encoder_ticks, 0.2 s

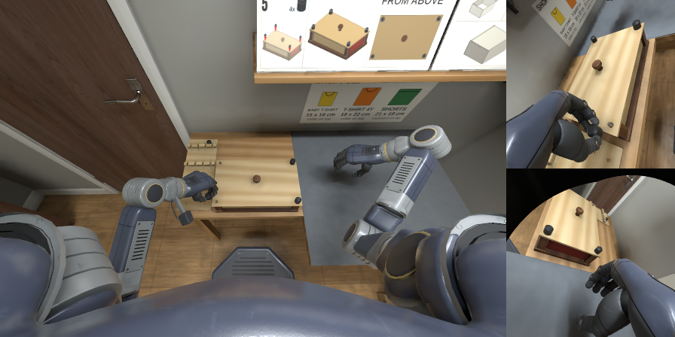R joints 42 27 -6 86 44 -115 -86, 416 -336 148, 0 0 -100, 38 92 0, 42, tips 15 18 124, 21 75 126, 4 76 126, -13 76 122, -27 78 110. L joints -45 -23 45 124 38 -76 -36, 332 158 128, 0 0 -100, -72 70 0, 14, tips 15 -33 124, 24 -62 125, 6 -62 125, -11 -43 56, -22 -42 51. Torso joints 660. Base. Head 0 60. Camera 99 0 724, 50 0 -87, 0 -100 0
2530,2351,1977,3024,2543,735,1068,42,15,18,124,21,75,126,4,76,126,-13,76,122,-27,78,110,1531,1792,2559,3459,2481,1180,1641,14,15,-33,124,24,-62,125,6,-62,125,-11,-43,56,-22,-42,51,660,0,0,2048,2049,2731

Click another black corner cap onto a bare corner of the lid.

2530,2352,1977,3024,2544,735,1068,42,15,18,124,21,75,126,4,75,126,-13,75,122,-27,78,110,1536,1775,2489,3476,2422,1219,1720,0,16,-45,120,23,-56,123,5,-56,123,-11,-43,56,-22,-42,51,660,0,0,2048,2048,2731
